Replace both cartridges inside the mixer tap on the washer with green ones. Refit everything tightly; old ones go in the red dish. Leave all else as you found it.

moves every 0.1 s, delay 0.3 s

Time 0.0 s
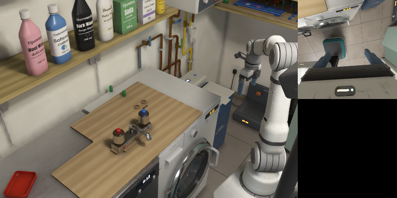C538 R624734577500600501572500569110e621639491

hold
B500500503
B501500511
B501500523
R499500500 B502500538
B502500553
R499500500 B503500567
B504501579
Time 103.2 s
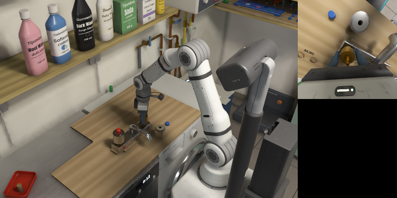C538 R496769558500600500503500400050e544647509

R500500500499442500500
R500500500500443500500
R500499500500443501500
R500499500499442501500
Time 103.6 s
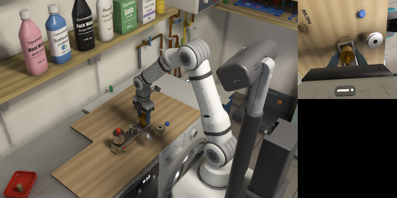C538 R496768557500600500574500433050e544647509

R500499500499442500500
R500500500500442500500
R500500500500442500500
R500500500500442500500
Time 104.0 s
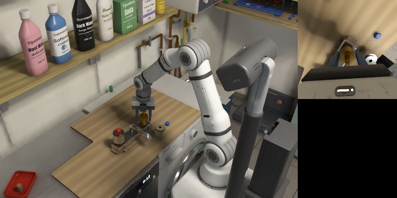C538 R496768557500600500600500507050e545647509

R500500500500442500500
R500500500499443500500
R501499500499443500500
R500499500500442500500
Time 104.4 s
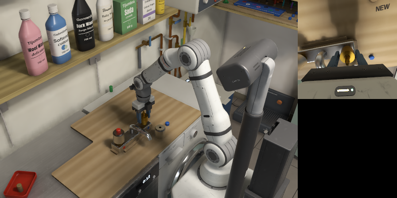C538 R496768557500600500564500577050e545647509

R500499500500442501500
R500500500500442501500
R500500500499451500500
R500500500500471500500
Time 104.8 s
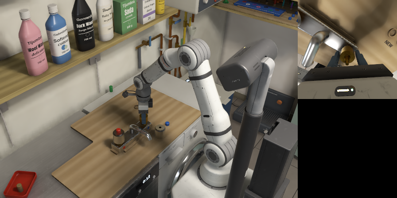C538 R496768557500600500489500599050e545647509

hold
hold
R500500500500500500460
R500500500500500500460
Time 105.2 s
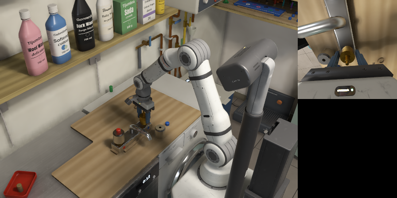C538 R496768557500600500431500572050e545647509

R500500500500500500460
R500499500500500500460
R500499500500500500490
R500499500500500500490
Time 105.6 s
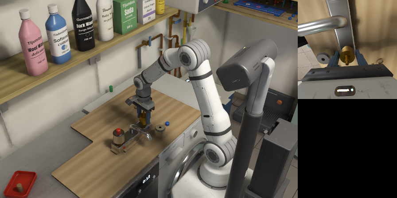C538 R496768558500600500430500571047e545647509

R500499500500509500490
R500500500500529500500
R500500500500548499500
R500500500500556499500
